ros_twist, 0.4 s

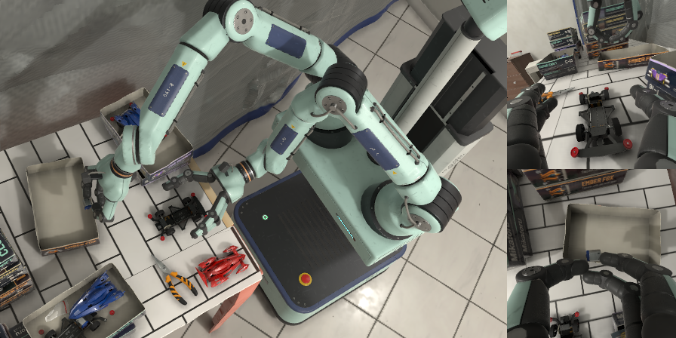R 774 -217 108, 39 -10 -91, -25 -97 0, 2, tips 0 -15 160, 15 22 163, -15 -3 156. L 569 -120 60, 97 0 -22, -4 -99 -15, 140, tips 0 79 176, 15 -91 178, -15 -75 178. Camera 978 395 1547, -38 -31 -87, -83 52 17

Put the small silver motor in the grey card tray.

right_twist: {linear: {x: 0.134, y: -0.076, z: -0.054}, angular: {x: -0.03, y: -0.08, z: -0.02}}
right_gripper: {position: 0.000}
right_thumb: {thumb_x: 0.000, thumb_y: 0.000, thumb_z: 0.000}
right_index: {index_x: 0.000, index_y: 0.000, index_z: 0.000}
right_middle: {middle_x: 0.000, middle_y: 0.000, middle_z: 0.000}
left_twist: {linear: {x: -0.094, y: -0.001, z: 0.095}, angular: {x: 0.00, y: 0.00, z: 0.00}}
left_gripper: {position: 0.140}
left_thumb: {thumb_x: 0.000, thumb_y: 0.000, thumb_z: 0.000}
left_index: {index_x: 0.000, index_y: 0.000, index_z: 0.000}
left_middle: {middle_x: 0.000, middle_y: 0.000, middle_z: 0.000}
